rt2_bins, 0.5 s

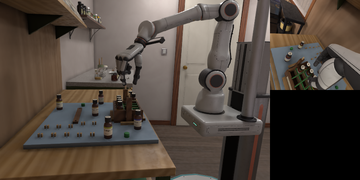R 523 56 206, 1 1 -100, 82 57 2, 26, tips 21 33 177, 22 100 178, 9 61 101, -14 57 90, -30 55 83. Base. Camera 626 1004 365, -13 -97 -21, -99 13 2

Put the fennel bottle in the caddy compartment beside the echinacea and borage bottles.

0 104 27 119 128 129 97 206 128 128 128 128 128 128 128 128 130 128 128 131 128 128 129 128 128 128
